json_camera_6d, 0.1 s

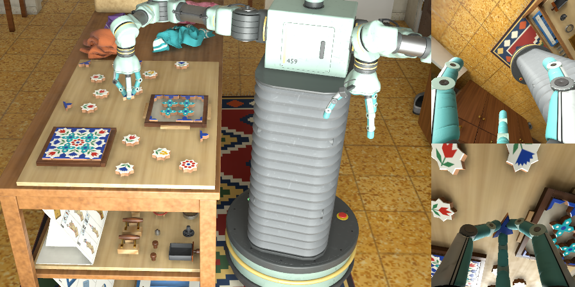R -306 -176 2016, -3 84 54, 95 19 -24, 14, tips 0 -13 146, 14 8 146, -14 8 146. L 389 -69 1583, -1 84 54, -96 -15 23, 142, tips 0 82 147, 71 -41 147, -71 -41 147. Base. Camera 1018, 1 -84 -54
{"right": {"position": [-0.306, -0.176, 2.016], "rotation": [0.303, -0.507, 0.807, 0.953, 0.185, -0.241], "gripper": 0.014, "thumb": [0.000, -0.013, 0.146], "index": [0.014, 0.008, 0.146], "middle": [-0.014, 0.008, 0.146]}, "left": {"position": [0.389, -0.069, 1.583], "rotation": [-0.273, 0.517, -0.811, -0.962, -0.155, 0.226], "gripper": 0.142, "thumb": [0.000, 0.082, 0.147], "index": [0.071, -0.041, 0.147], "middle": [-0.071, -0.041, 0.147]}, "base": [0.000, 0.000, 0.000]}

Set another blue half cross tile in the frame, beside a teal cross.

{"right": {"position": [-0.242, -0.151, 1.987], "rotation": [0.107, -0.535, 0.838, 0.994, 0.066, -0.086], "gripper": 0.000, "thumb": [0.000, -0.006, 0.142], "index": [0.004, 0.002, 0.140], "middle": [-0.004, 0.002, 0.140]}, "left": {"position": [0.389, -0.069, 1.583], "rotation": [-0.274, 0.518, -0.811, -0.962, -0.156, 0.225], "gripper": 0.142, "thumb": [0.000, 0.082, 0.147], "index": [0.071, -0.041, 0.147], "middle": [-0.071, -0.041, 0.147]}, "base": [0.000, 0.000, 0.000]}
